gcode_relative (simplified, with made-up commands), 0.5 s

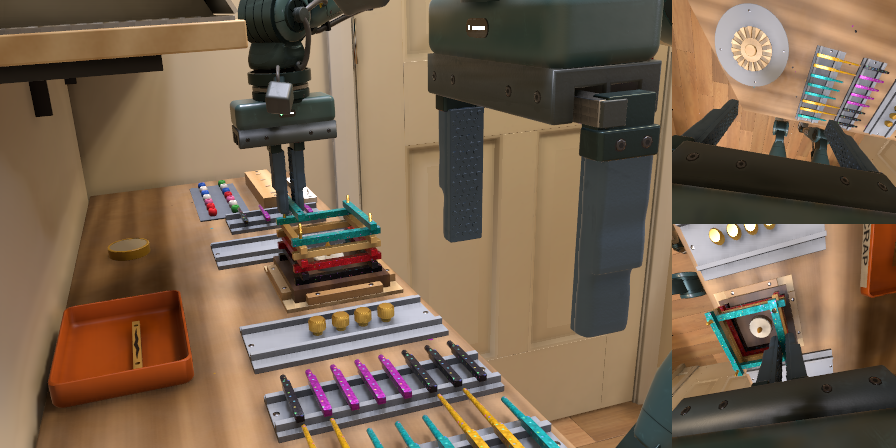R 550 -261 103, 0 0 -100, 100 1 0, 7. L 532 207 201, 0 0 -100, 0 -100 0, 110. Base. Camera 695 470 322, -25 -91 -32, -96 28 -6

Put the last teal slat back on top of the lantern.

T1 G91 G1 X0.3 Y-1.0 Z-2.1 A0.0 B0.0 C0.0 S0.0
